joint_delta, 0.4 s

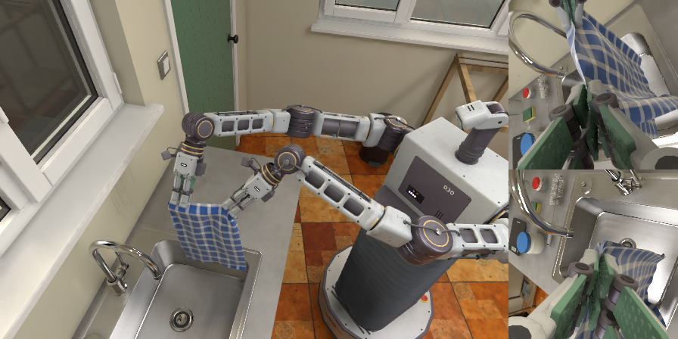R joints 99 35 -69 41 94 -78 54, 841 -359 1257, 52 36 -77, -55 -54 -63, 4. L joints 103 -16 -75 46 56 -74 9, 724 -251 1267, 70 -19 -69, -63 -62 -47, 3. Torso joints 363. Camera 974 276 2090, -35 -56 -75, -85 52 1

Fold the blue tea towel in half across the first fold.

R500501500501500501500496 L500500500501500500500502
